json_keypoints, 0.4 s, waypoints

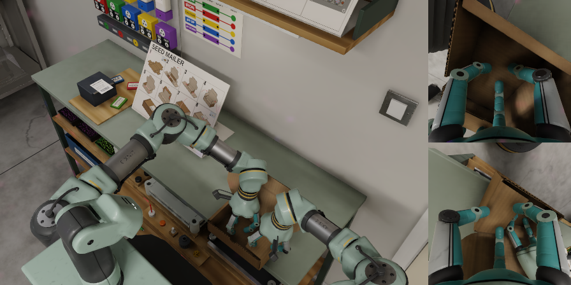R 469 -62 75, 0 23 -97, -2 97 23, 49, tips 0 -28 142, 30 18 147, -31 18 147. L 476 47 21, -19 0 -98, 50 86 -10, 34, tips 0 25 147, 22 -12 146, -21 -13 147. Base. Camera -66 -347 1106, 51 47 -72, 68 -73 0
{"right": {"points": [468.2, -90.2, 192.0, 469.5, -96.1, 67.2, 467.8, -28.5, 83.3], "thumb": [0.0, -28.0, 141.5], "index": [30.2, 17.6, 146.6], "middle": [-30.5, 17.6, 146.7]}, "left": {"points": [499.2, 46.6, 138.6, 489.7, 69.9, 18.2, 462.7, 23.2, 23.5], "thumb": [0.0, 25.4, 146.9], "index": [21.6, -12.1, 146.4], "middle": [-21.4, -13.3, 147.1]}, "base": [0.0, 0.0, 0.000]}

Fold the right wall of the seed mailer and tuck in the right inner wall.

{"right": {"points": [469.2, -73.3, 157.7, 469.7, -106.2, 37.0, 467.8, -35.1, 38.5], "thumb": [0.0, -38.5, 146.5], "index": [27.0, 15.1, 146.5], "middle": [-27.3, 15.2, 146.6]}, "left": {"points": [500.2, 48.7, 129.8, 490.9, 75.2, 9.2, 460.2, 21.9, 15.6], "thumb": [0.0, 31.9, 148.8], "index": [22.0, -12.2, 146.5], "middle": [-26.3, -13.1, 148.0]}, "base": [0.1, 0.0, 0.000]}
